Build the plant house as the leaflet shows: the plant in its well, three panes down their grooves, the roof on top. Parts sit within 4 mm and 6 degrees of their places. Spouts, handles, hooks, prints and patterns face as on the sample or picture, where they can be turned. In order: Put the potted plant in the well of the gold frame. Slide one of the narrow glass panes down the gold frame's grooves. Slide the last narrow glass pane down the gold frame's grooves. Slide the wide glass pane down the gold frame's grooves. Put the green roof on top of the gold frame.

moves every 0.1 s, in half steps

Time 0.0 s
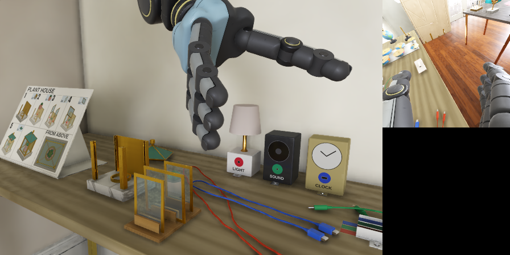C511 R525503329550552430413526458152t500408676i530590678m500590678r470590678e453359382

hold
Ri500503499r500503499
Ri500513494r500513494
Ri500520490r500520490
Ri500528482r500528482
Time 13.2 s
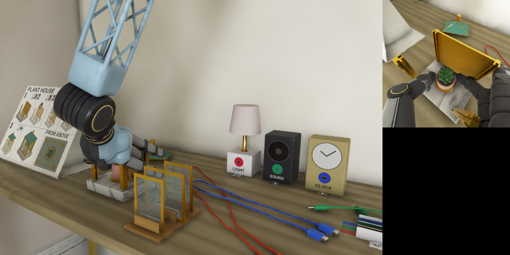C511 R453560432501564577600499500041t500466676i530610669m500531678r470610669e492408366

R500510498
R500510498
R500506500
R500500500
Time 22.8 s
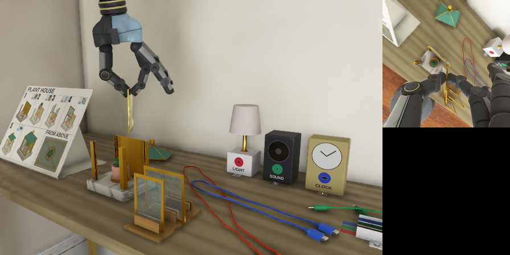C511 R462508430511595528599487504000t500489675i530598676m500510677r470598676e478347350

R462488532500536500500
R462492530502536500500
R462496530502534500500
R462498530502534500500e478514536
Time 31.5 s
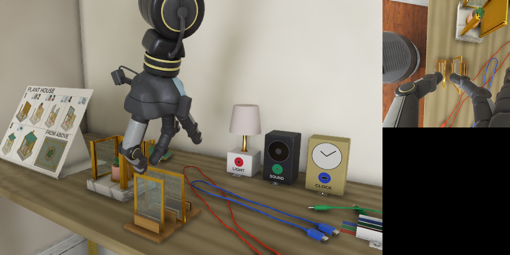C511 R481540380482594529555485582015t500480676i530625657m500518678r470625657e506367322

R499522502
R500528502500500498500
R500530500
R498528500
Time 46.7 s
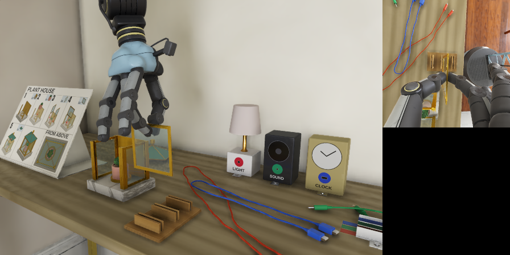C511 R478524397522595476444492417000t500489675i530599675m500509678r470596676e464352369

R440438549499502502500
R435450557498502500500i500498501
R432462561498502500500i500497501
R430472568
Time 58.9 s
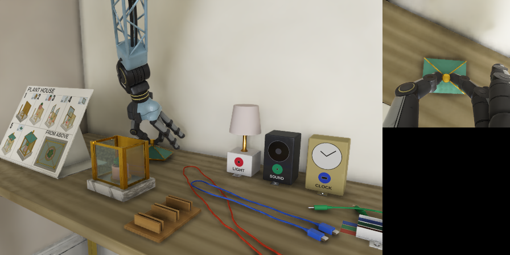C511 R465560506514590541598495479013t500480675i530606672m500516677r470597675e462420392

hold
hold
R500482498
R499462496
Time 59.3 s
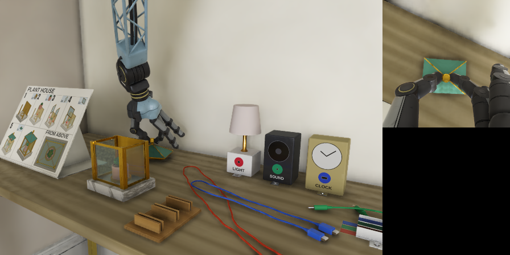C511 R464558506514590541598495479013t500480675i530606672m500516677r470596676e462419392

R500438490500502500500
R497424478500504500500e505416495
R495418460500506500500e500392490
R492420442498508500500e497388486
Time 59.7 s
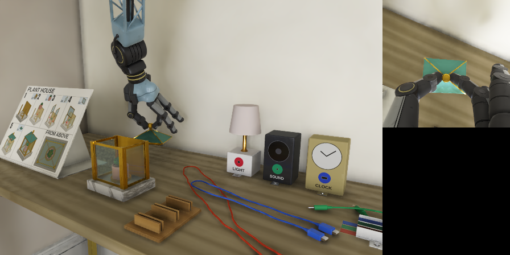C511 R464542500515590541597495475013t500480675i530606672m500516677r470596676e463401391

R489426429498512500500e491386481
R487430419498514500500e485388479
R485438411498514500500
R484444405498516500500
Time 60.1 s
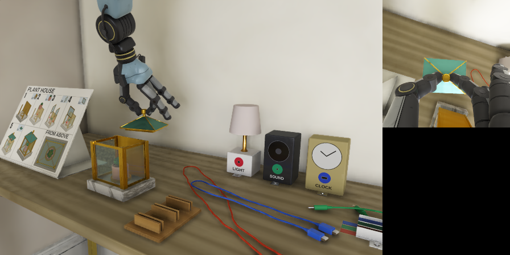C511 R461528482519590539594495465013t500480675i530606672m500516677r470596676e459377386

R484456399498516500500
R481466396498518500500
R481480394496518501500
R481490394496518501500e521466466
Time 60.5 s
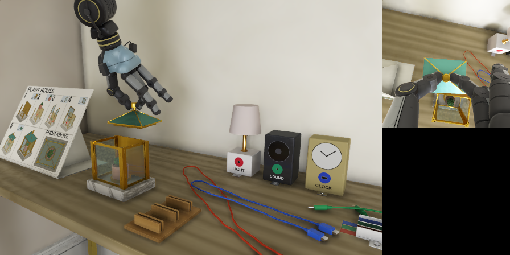C511 R458522462524590537589495455013t500480675i530606672m500516677r470596676e459361379

R480500400498518500500
R483506412498516500500
R486510433498512500500
R490508459
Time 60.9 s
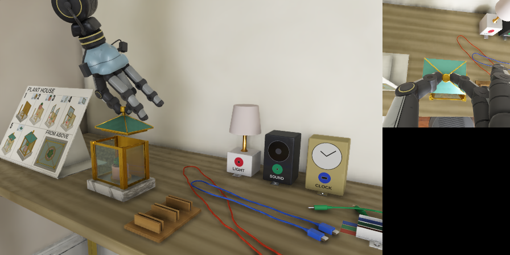C511 R454523443528590533583495445013t500480675i530606672m500516677r470596676e464359374

R497504478500504500500
hold
R500500500498500500500
hold
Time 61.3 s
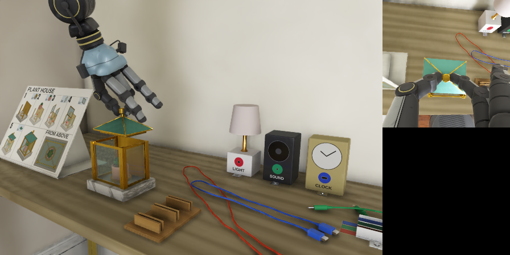C511 R454523441528590532583495444013t500480675i530606672m500516677r470596676e465359373

hold
R500498498
hold
hold
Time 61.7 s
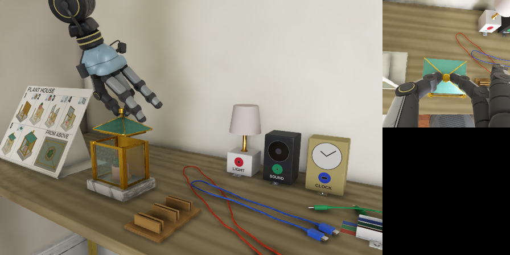C511 R454523441528591532583495444013t500480675i530606672m500516677r470596676e465359373

R500500498
hold
hold
hold
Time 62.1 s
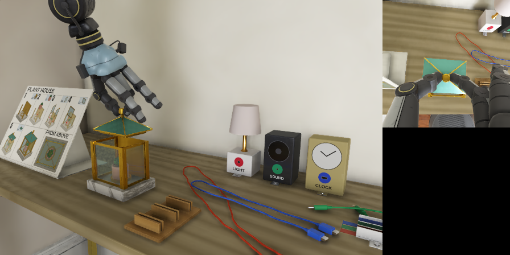C511 R454523441528591532583495444013t500480675i530606672m500516677r470596676e465359373

R499500488
R498504474502498500500
R496504468
R495506470
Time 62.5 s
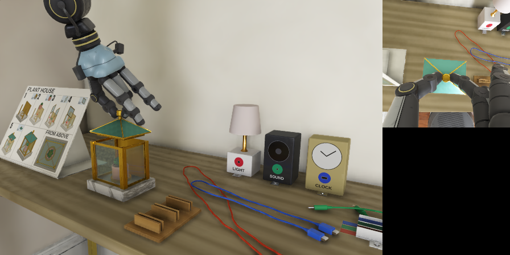C511 R453524436528590533583495445013t500480675i530606672m500516677r470596676e467359372

R496510482
R498514490
R499514496
R500512500
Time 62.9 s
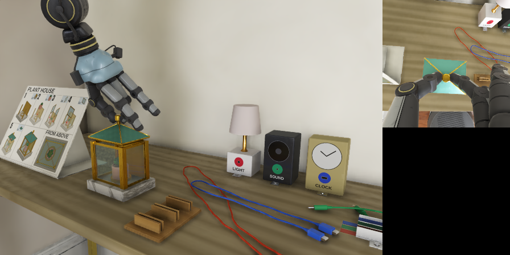C511 R453527434528590533583495445013t500480675i530606672m500516677r470596676e469362372

R500512500
R500512500
R500508498
hold
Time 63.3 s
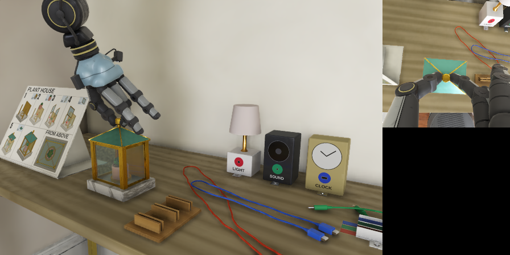C511 R453529434528590533583495445013t500480675i530606672m500516677r470596676e470364372

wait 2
Rt500508497i500501499m500488495r500499500
Rt500503499i500501500m500496499
R500500502t500499500m500501500r500501500
Ri500502499r500501500
Rt500499500
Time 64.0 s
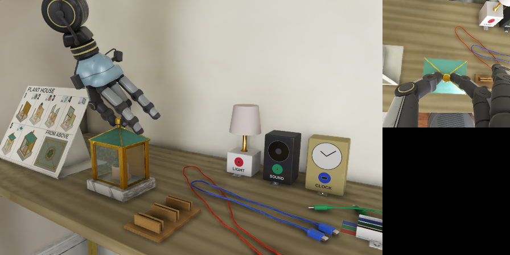C511 R453529434528590533583495445016t500479675i530605672m500518678r470596676e470364372

Rt500499500i500499501m500501500
Rt500497500i500499500m500503500
Rt500492500i500506496m500508500r500509495
Ri500507495r500517490
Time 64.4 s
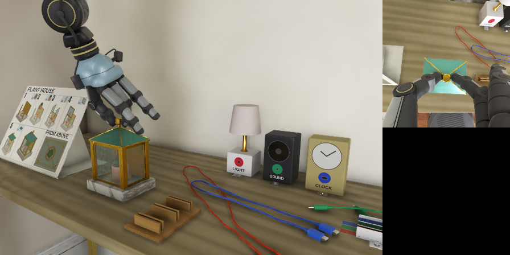C511 R453529434528590533583495445025t500475676i530606672m500523678r470599674e470364372

Rt500496500i500516488m500505500r500519489
Ri500510492r500518488
Ri500508494r500513490
Ri500506495r500509493
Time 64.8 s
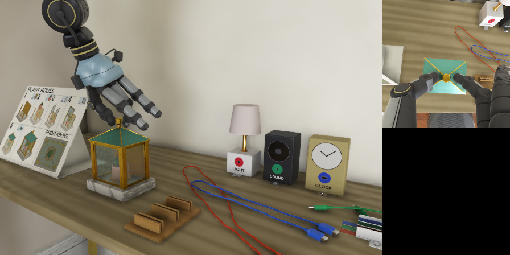C511 R453529434528590533583495445031t500472676i530614666m500526678r470620661e470364372

hold
Ri500505496r500503497
Ri500506495
R500492500t500496500i500505496m500504500
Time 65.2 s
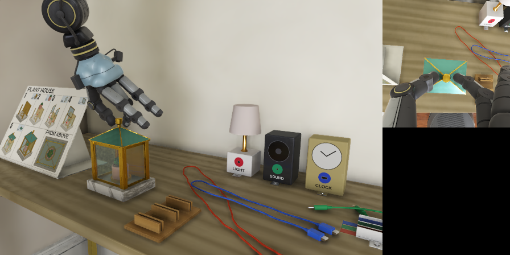C511 R453529434528590533583495445031t500472676i530619662m500526678r470624657e470364372

R500476500t500493500i500505496m500508500
R497458497t500489500i500505496m500511500
R491444490t500488500i500505496m500512500
R486436485m500508500e481440472
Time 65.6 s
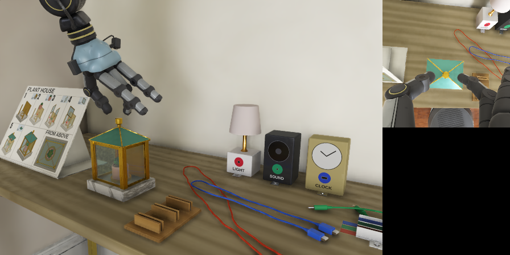C511 R452519433528590533583495445054t500461676i530624658m500538678r470624657e467356369

R482432478
R484438477
R486454485i500502498
R492474492
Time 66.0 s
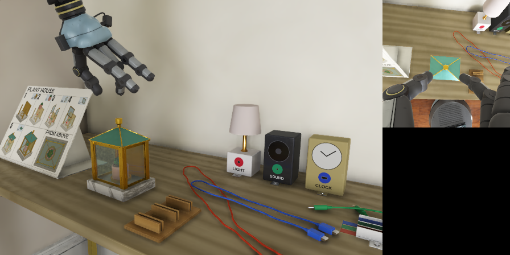C511 R448507428528590534583495445059t500458676i530623659m500540678r470625657e462343363

hold
R500500498i500503497
hold
hold
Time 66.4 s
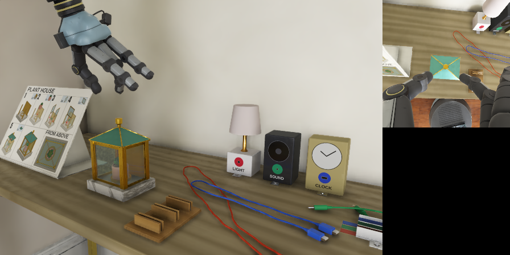C511 R448507428528590533583495445059t500458676i530622659m500540678r470625657e461342363

hold
hold
hold
hold
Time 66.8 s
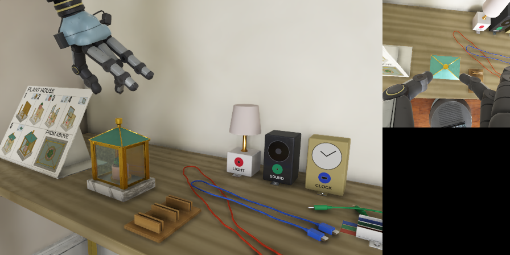C511 R448507428528590533583495445059t500458676i530622659m500540678r470625657e461342363

done
